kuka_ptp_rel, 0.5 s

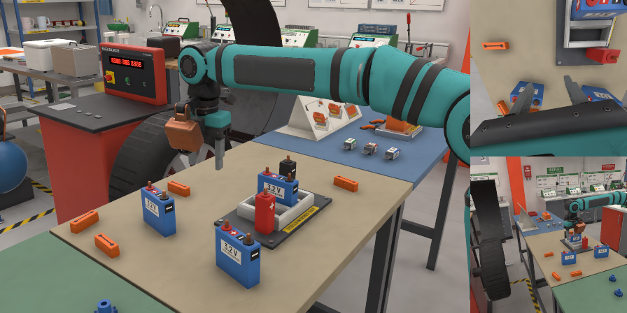R joints -15 8 85 0 87 -102, 714 176 159, 0 0 -100, -89 -46 0, 60. Camera -43 648 528, 75 -55 -37, -59 -81 0

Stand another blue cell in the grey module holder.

PTP_REL {A1 -4.35, A2 4.68, A3 -5.92, A4 -0.20, A5 1.20, A6 -36.13}
